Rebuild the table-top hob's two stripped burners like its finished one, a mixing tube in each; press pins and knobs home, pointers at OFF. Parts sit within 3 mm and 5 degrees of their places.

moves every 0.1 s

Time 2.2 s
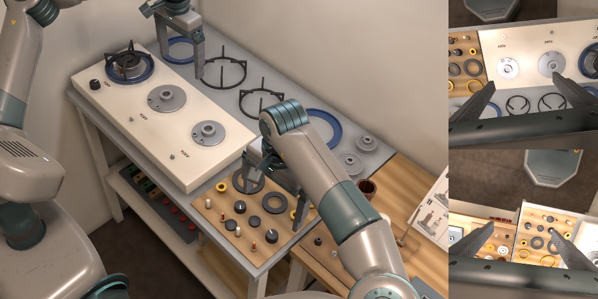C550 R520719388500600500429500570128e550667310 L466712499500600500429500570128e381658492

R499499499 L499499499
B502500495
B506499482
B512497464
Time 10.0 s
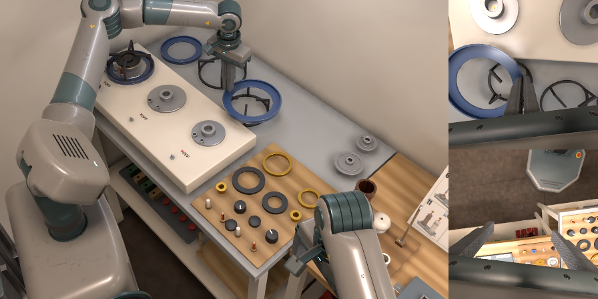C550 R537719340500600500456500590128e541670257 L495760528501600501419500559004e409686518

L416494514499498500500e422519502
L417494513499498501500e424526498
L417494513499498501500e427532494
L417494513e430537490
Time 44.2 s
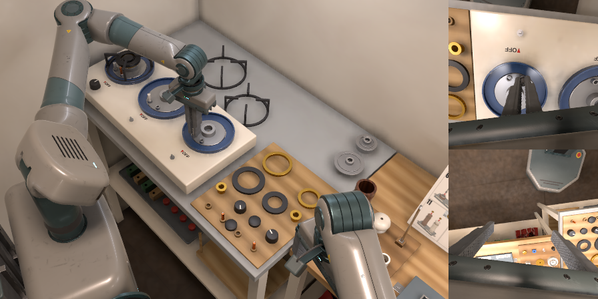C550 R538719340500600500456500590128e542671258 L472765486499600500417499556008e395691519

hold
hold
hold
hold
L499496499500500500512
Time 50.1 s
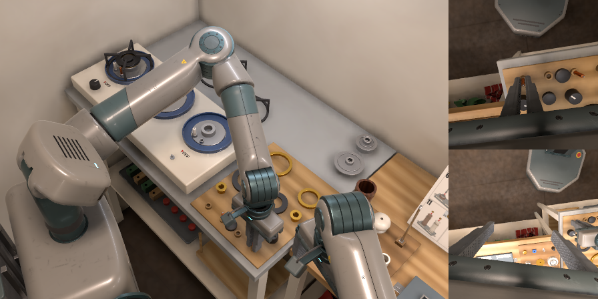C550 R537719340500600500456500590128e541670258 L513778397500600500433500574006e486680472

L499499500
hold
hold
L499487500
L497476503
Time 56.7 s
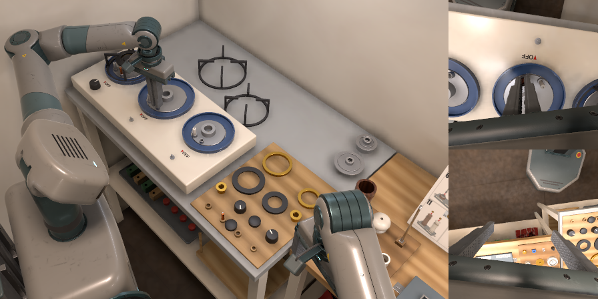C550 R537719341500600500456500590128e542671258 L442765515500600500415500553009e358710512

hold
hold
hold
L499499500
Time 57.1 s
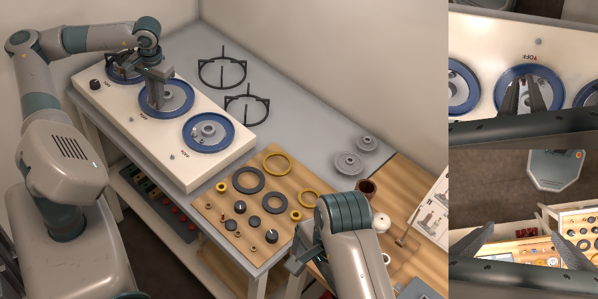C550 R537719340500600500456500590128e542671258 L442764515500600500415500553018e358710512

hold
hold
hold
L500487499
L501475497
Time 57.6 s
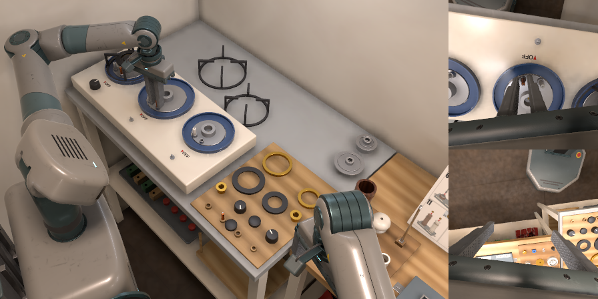C550 R537719340500600500456500590128e542671258 L442764515500600500415500553018e358710512

L507465486500501500500
L514465471500502500500
L524479454500504500500
L531495441500505500500e537473511
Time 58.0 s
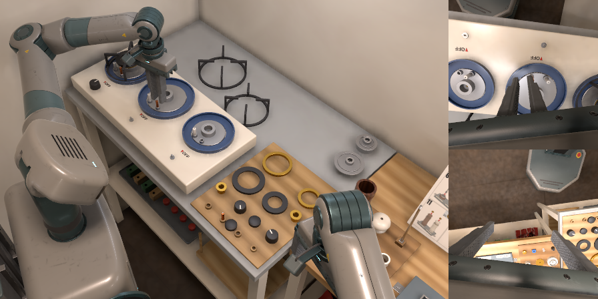C550 R537719340500600500456500590128e542671258 L446753507500600500416500555018e364705514

L535507433500506500500e545468512
L536511429500506500507e554464511
L536512428499506500500e562463509
L536513428499506500500e571464506
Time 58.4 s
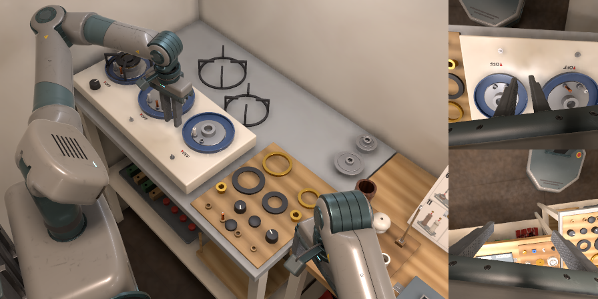C550 R537719340500600500456500590128e542671258 L459756484500600501420499560025e382694518

L537512428499506499500e579465501
L537513428499506499500e587468495
L537512428499506499500e592471488
L537513428498506499500e594476481
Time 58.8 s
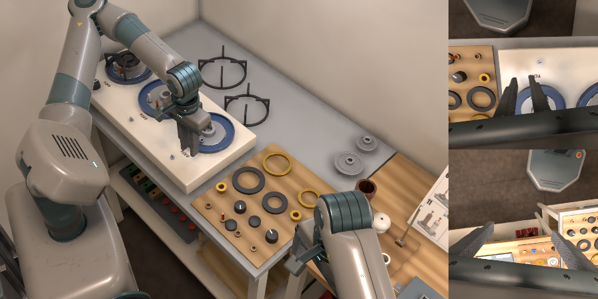C550 R537719340500600500456500590128e542670258 L471760460500600501425499566025e411682517

L537513428498506500500e596480474
L537513428498506499500e594485467
L537512429499505499500
L534512433499505499500
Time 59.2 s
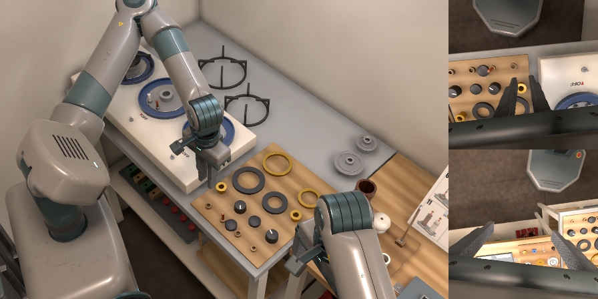C550 R537719340500600500456500590128e542670258 L484765436499600501429499571025e443675506

L529510443499505499500
L522507457e548501469
L513504474e527500481
L505501489499501499500
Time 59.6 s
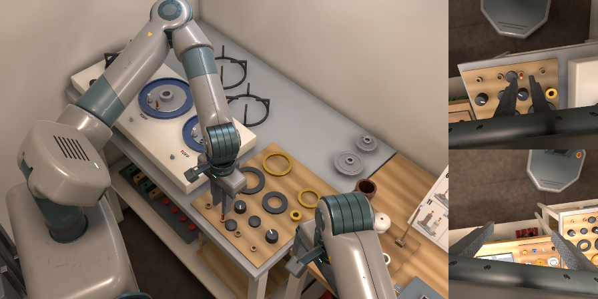C550 R538719340500600500456500590128e541670258 L493768420500600501433499574025e463674494

hold
hold
L499500500
hold
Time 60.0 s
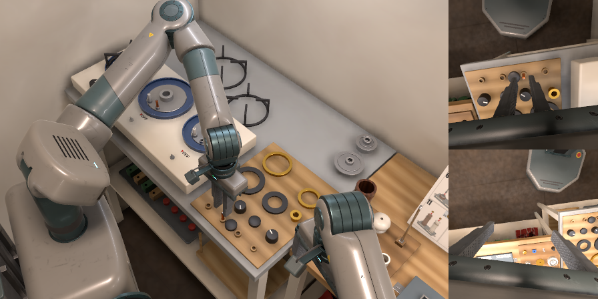C550 R537719340500600500456500590128e541671258 L493768419500600500433500574025e463674494

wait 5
L498499501
L498500502
hold
hold
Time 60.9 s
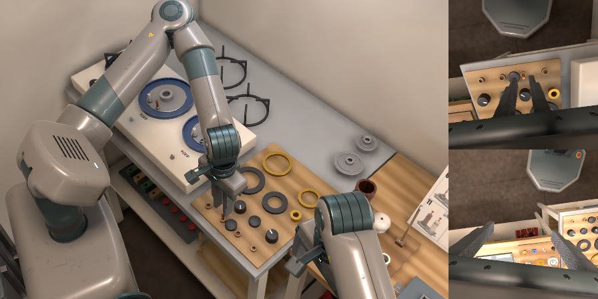C550 R537719340500600500456500590128e541671258 L493768419500600500433500574025e463675494

L499499500
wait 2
L499510500
L499520500
L499527500
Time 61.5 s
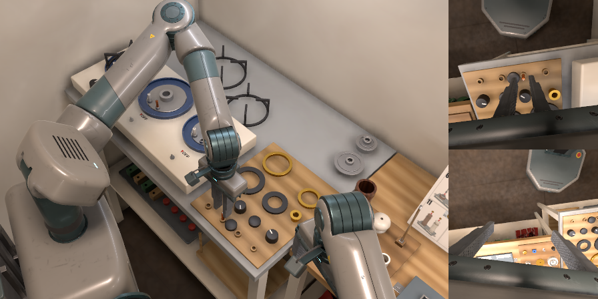C550 R537719340500600500456500590128e541671258 L493771419500600500433500574025e464677494

L499525501
L499517500
L499508500
hold
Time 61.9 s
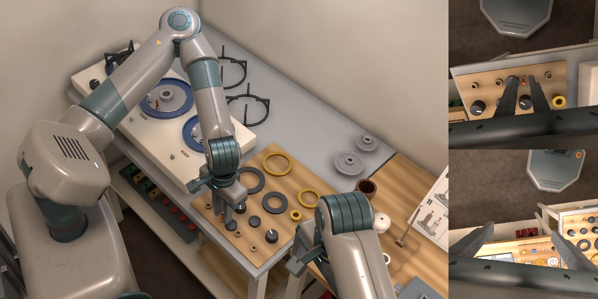C550 R537719340500600500456500590128e541671258 L493778419500600500433500574025e466682494

hold
hold
L499500501500500500475
hold
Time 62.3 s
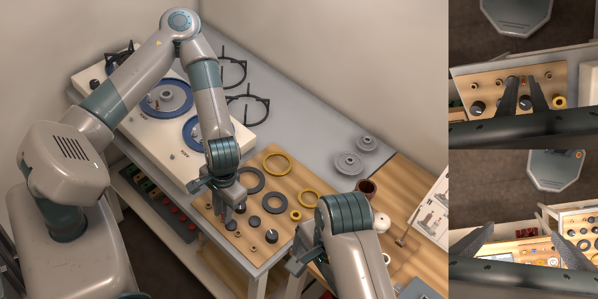C550 R537719340500600500456500590128e541671258 L493778419500600500433500574009e466682494

hold
L499499500
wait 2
L499489500e497491499
L498479503e490484503
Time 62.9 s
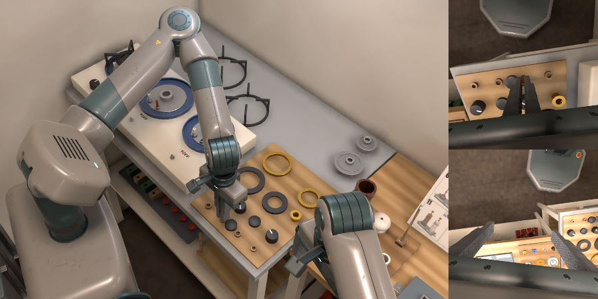C550 R537719340500600500456500590128e541671258 L493777420500600500433500574006e466681494

L494472519e473483514
L489473538e454489528
L484476556e437496537
L481478566e427501539
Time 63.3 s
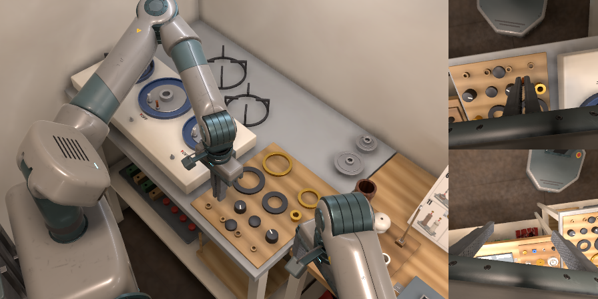C550 R537719340500600500456500590128e541671258 L490768433500600500433500574006e452677502

L480479570e423505536
L480479570e423509531
L480480570e426511524
L480480570e429512519
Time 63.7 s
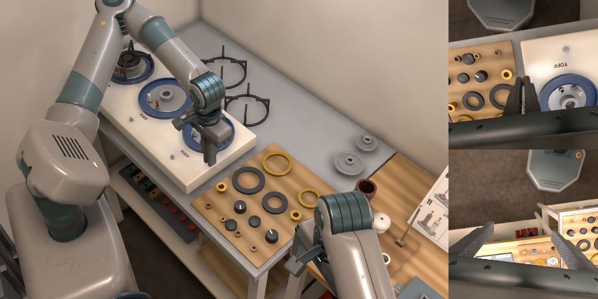C550 R537719340500600500456500590128e541671258 L484761457501600499433501574006e425679514

L481482569e435514514
L482486565e445515509
L486499549
L491510530
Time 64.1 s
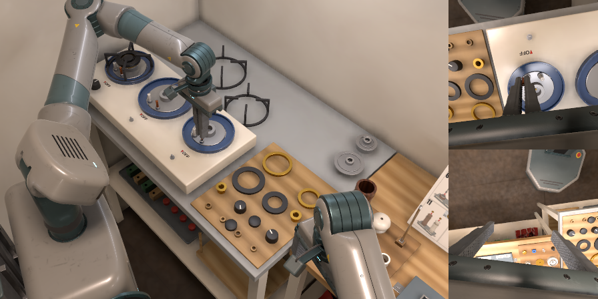C550 R537719340500600500456500590128e541671258 L478758477501600499433501574006e404684518

L496513514
hold
hold
hold
hold
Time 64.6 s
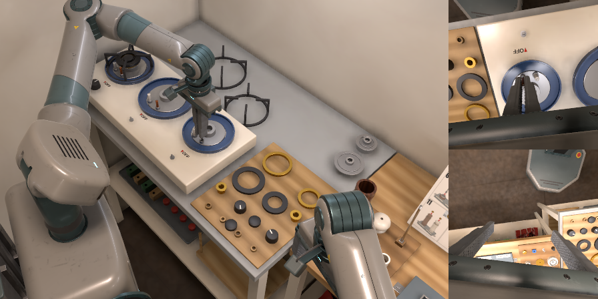C550 R537719340500600500456500590128e542671258 L477761480500600500433500574006e402687518

hold
hold
L500499498
hold
hold
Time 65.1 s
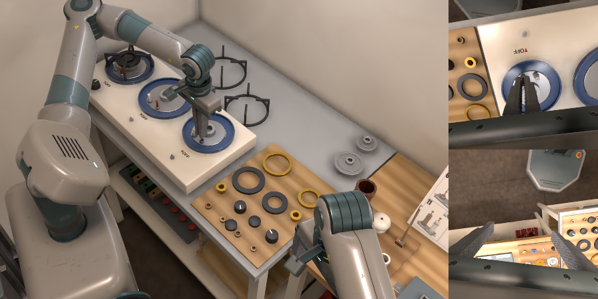C550 R537719340500600500456500590128e542671258 L478761479500600500433500574006e402687518

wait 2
L499501499
L499503499
L499505499
L499505500500499500500
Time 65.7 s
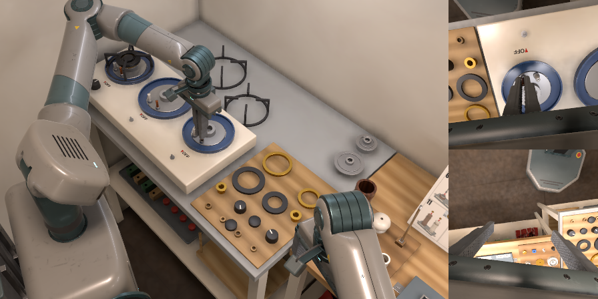C550 R537719340500600500456500590128e541671258 L478762479500600500433500574006e402687518

L500504500500492500500
L500504500500485500500
L500503499500479500500
L499503499500479500500
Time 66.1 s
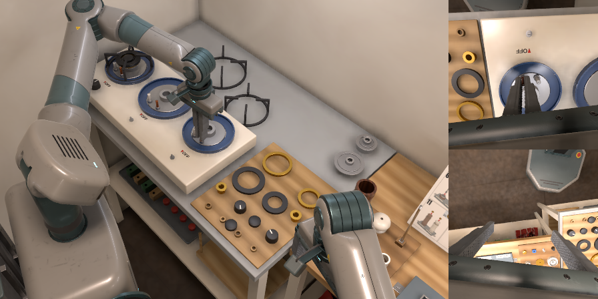C550 R537719340500600500456500590128e541671258 L478763479500600500423500564006e403688519

L499502499500485500500
L499501499500492500500
hold
hold
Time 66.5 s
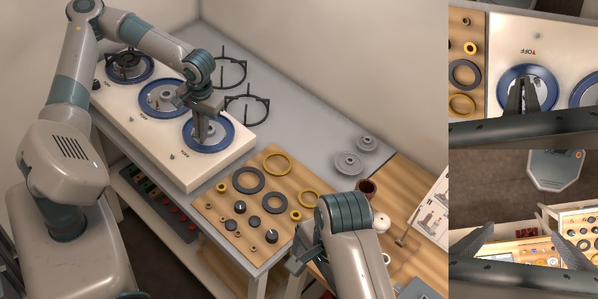C550 R537719340500600500456500590128e541671258 L478764479500600500415500553006e403688519

hold
L499505499e502499500
L499511499e504501500
L499510499
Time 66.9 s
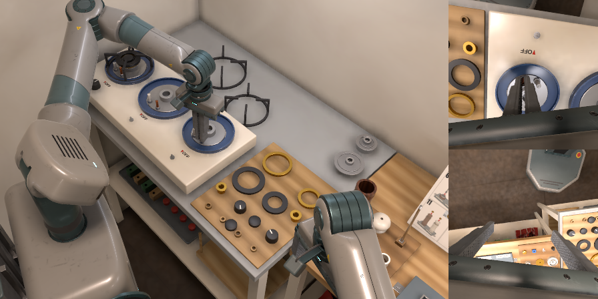C550 R537719340500600500456500590128e542670258 L478765479500600500415500553006e403688519

hold
L499503499
L499498499
L499497499
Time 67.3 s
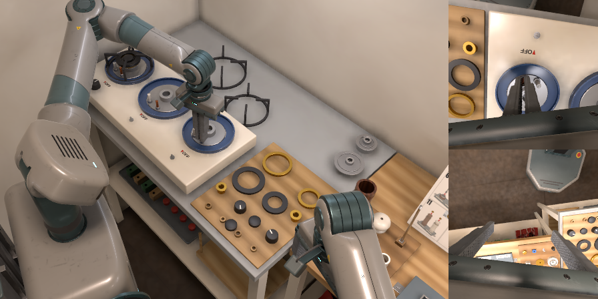C550 R537719340500600500456500590128e542671258 L478765479500600500415500553006e403688519

hold
hold
hold
hold
L499497499500500500512
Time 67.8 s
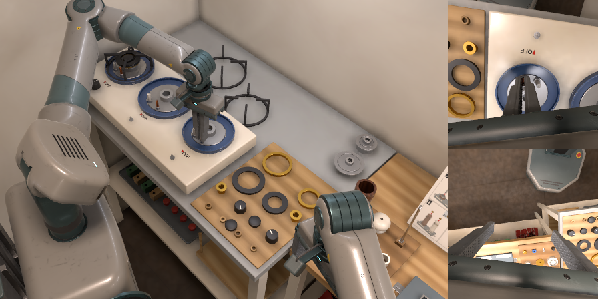C550 R537719340500600500456500590128e541670258 L478765479500600500415500553006e403688519

hold
hold
hold
hold
hold
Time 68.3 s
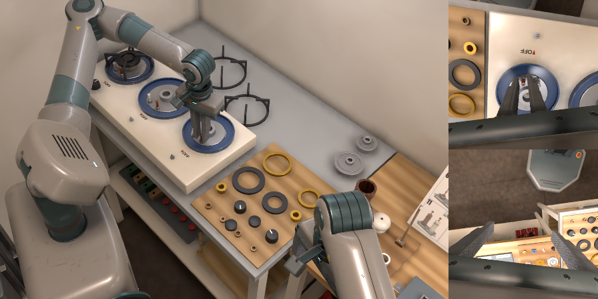C550 R537719340500600500456500590128e541670258 L478764479500600500415500553018e403688519

L500489499
L500477498
L502462494500501500500
L505457486500503500500e510477494
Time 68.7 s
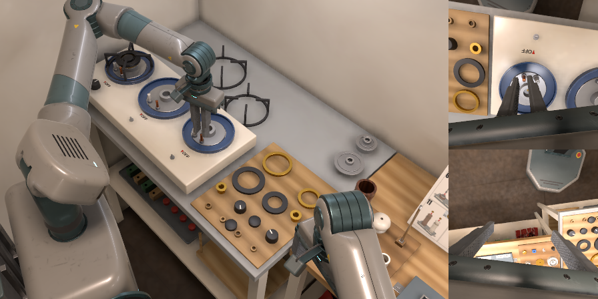C550 R537719340500600500456500590128e542670258 L478756478500600500415500553018e403686518

L512475470500507500500e527477493
L518502454500510500500e545482492
L522524443500513500500e560490490
L524532440500514500528e567495488
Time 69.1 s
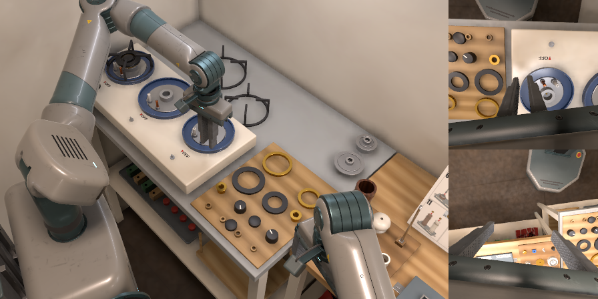C550 R537719340500600500456500590128e542670258 L484757463500600500422500563021e415679515

L523534441500513500500e569500485
L521532445499512500500e565502483
L515530457499509499500e552508485
L510526472499506499500e535511490
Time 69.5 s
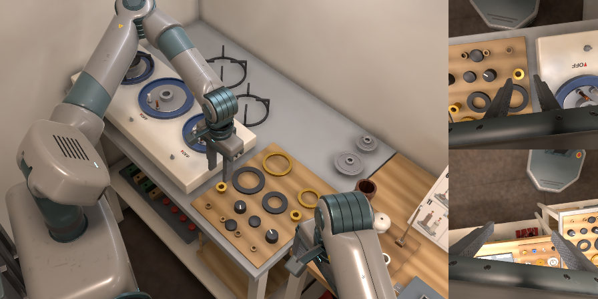C550 R537719340500600500456500590128e542670258 L491768446499600501431499573046e438679510

L504517486
hold
L499502499
hold
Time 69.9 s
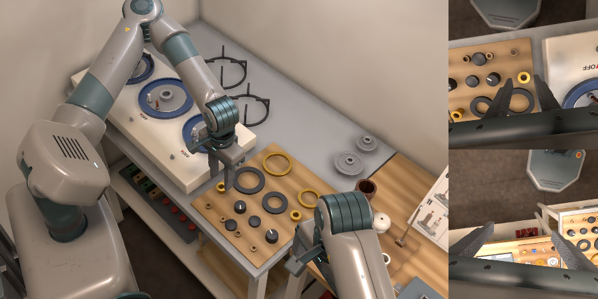C550 R537719340500600500456500590128e541671258 L492771444500600500433500574046e442681508

L499500500500501500500
hold
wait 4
L498499500
hold
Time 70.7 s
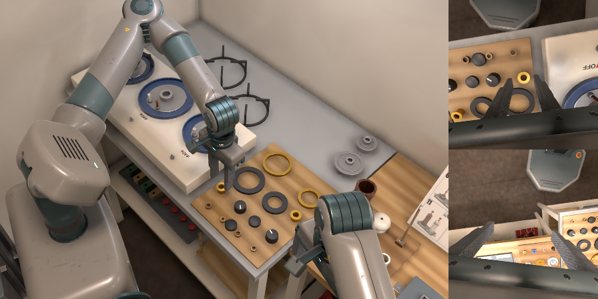C550 R537719340500600500456500590128e541671258 L492771444500600500433500574046e442681509

hold
hold
L499507500
L499514501
L499519501
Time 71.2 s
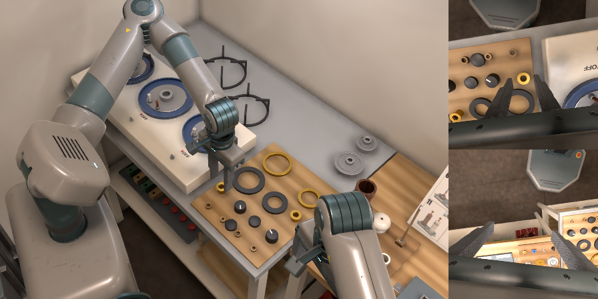C550 R537719340500600500456500590128e541671258 L492773444500600500433500574046e442682509

L499517501
L499511500
hold
L499501499
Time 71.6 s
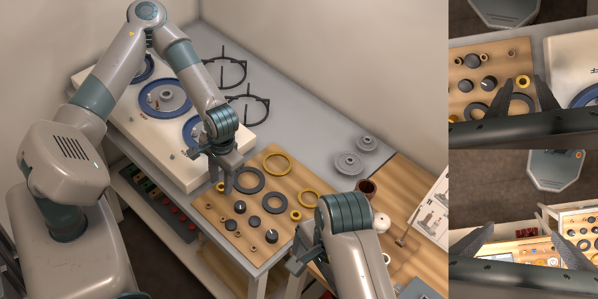C550 R537719340500600500456500590128e541671258 L492778444500600500433500574046e443685509

hold
L499500500500500500460
L499499500500500500460
L499499500500500500469
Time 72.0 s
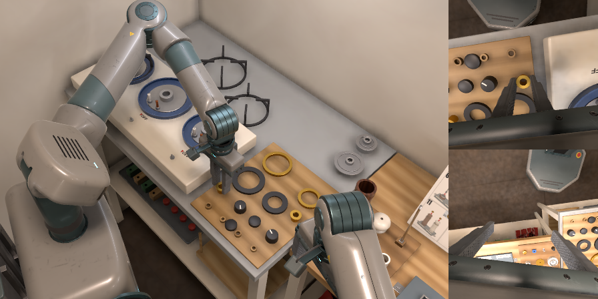C550 R537719340500600500456500590128e541671258 L492778444500600500433500574030e443686509

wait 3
L499485500
L499470500e493481498
L499449501e487470497
L496437505e479466498
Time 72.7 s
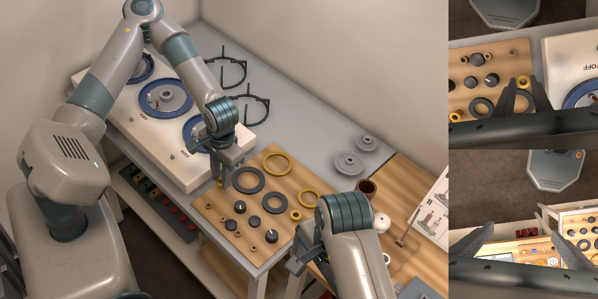C550 R537719340500600500456500590128e541671258 L492770445500600500433500574030e441680509

L488437520e461474506
L478447538e445487513
L469467555e431505520
L464483565e426519521
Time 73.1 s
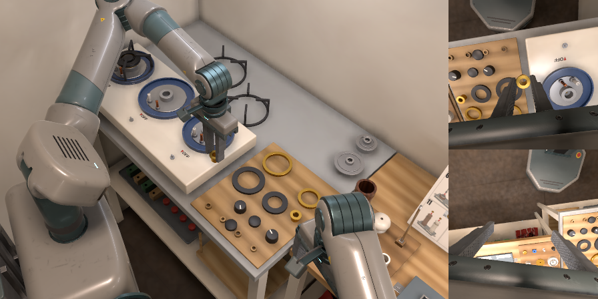C550 R537719340500600500456500590128e541671258 L486751455500600500433500574030e424674512

L461494570e424529519
L460498571e427531513
L460500571e430532508
L461500571e434532504
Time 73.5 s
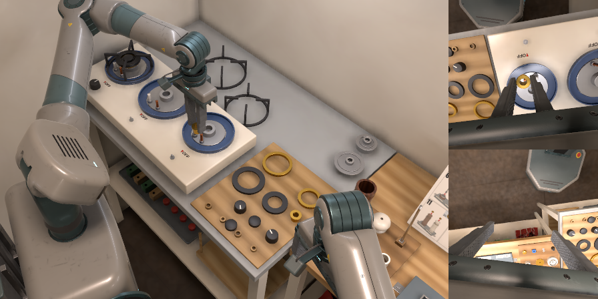C550 R537719340500600500456500590128e541671258 L473749479500600499433501574030e397685518

L461499571e441532500
L461499572e447530497
L460499572e454529495
L461500571e460527494
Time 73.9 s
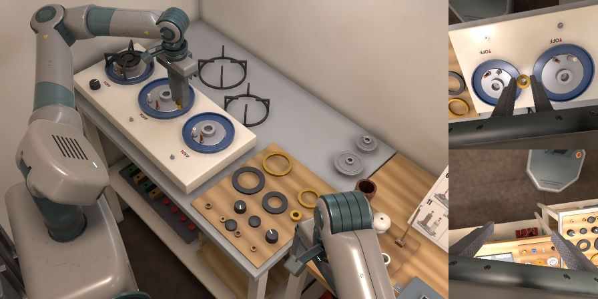C550 R537719340500600500456500590128e541671258 L460749504500600499433501575030e377696517

L463506567e467523493
L467512560
L477521542
L486526524
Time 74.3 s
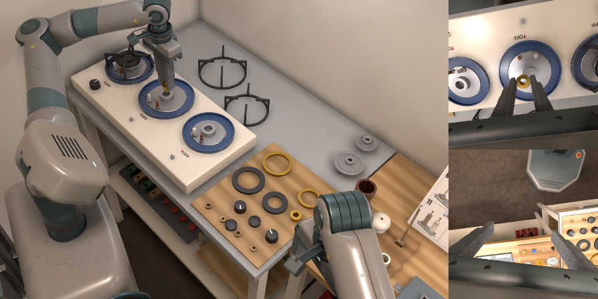C550 R537719340500600500456500590128e542671258 L449753525500600499433501574030e367703515

L494520510
L498510503
hold
hold
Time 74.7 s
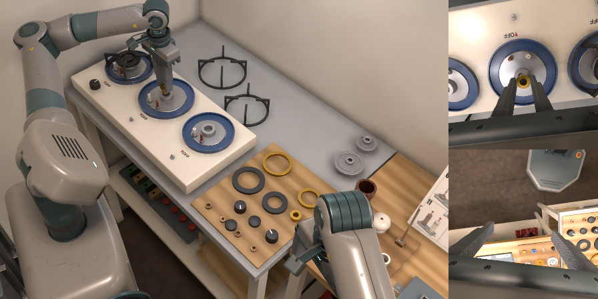C550 R537719340500600500456500590128e542671258 L448758527500600500433500574030e365705514

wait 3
L500498498
L501498498
hold
hold
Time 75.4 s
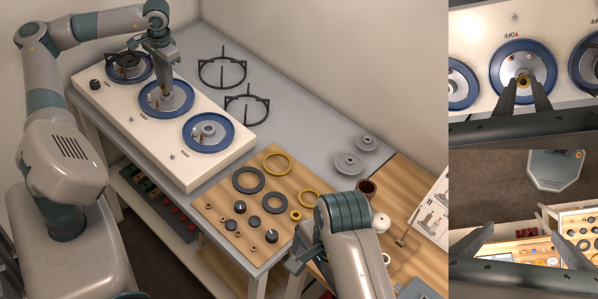C550 R537719340500600500456500590128e542671258 L448758527500600500433500574030e365705515

hold
L499501499
L499503498
L498504498
L499504499
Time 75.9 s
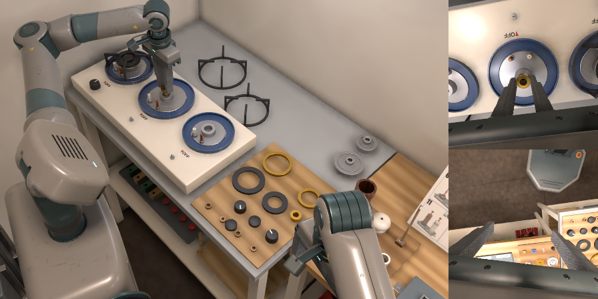C550 R537719340500600500456500590128e542671258 L448759527500600500433500574030e365705514

L499504499
L499503499
L499503499
hold
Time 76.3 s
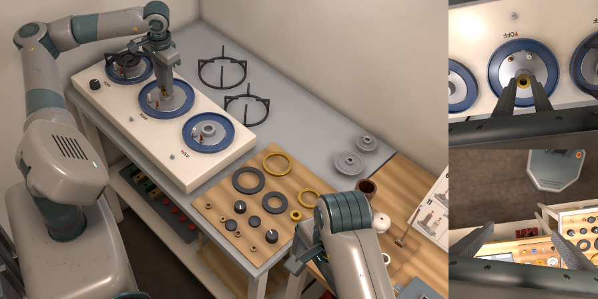C550 R537719340500600500456500590128e542671258 L448761527500600500433500574030e365706514

L499502499
hold
hold
L499508499
L499515499
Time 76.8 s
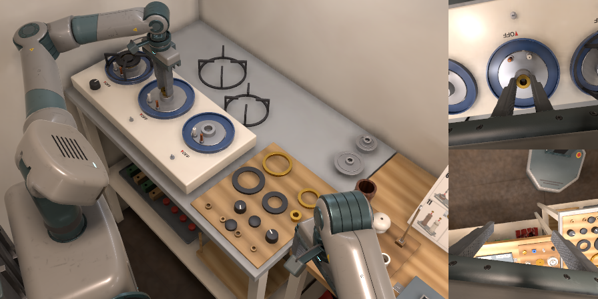C550 R537719340500600500456500590128e542671258 L448762527500600500433500574030e365706514

L499520499
L499522499
L499519499
L499512499
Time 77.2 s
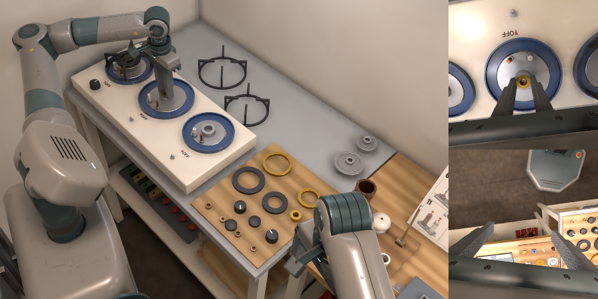C550 R537719340500600500456500590128e542671258 L448765527500600500433500574030e364706514

L499505499
L499498499
L499497499
hold
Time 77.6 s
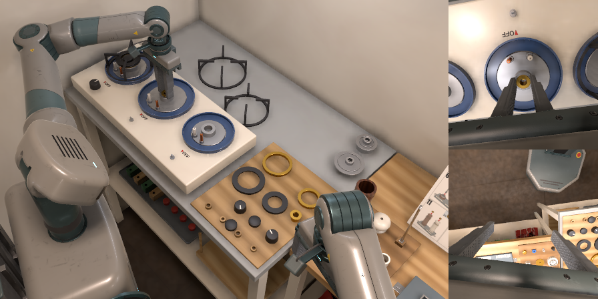C550 R537719341500600500456500590128e542671258 L448765527500600500433500574030e364707514

L499496499
hold
hold
L499497499500500500512
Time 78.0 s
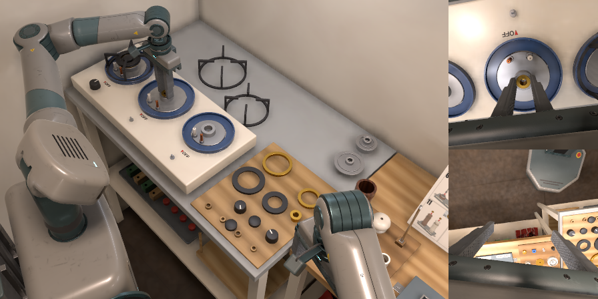C550 R537719340500600500456500590128e541671258 L448765527500600500433500574031e364707514

hold
hold
hold
hold
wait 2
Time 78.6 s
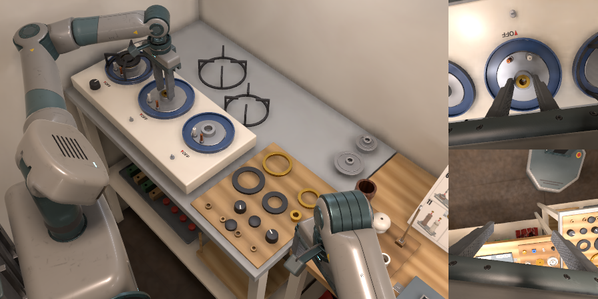C550 R537719340500600500456500590128e542671258 L448764527500600500433500574042e364707514

L500486499
L502475496
L514471482
L529478466
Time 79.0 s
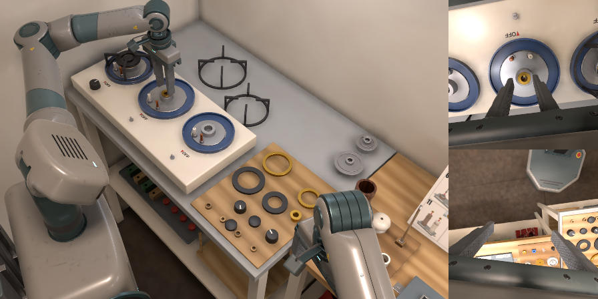C550 R537719340500600500456500590128e542671258 L449758526500600500433500574042e366705515

L543489451e539474510
L550499442e549470510
L553505438e557467508
Re499498500 L553507437500500500503
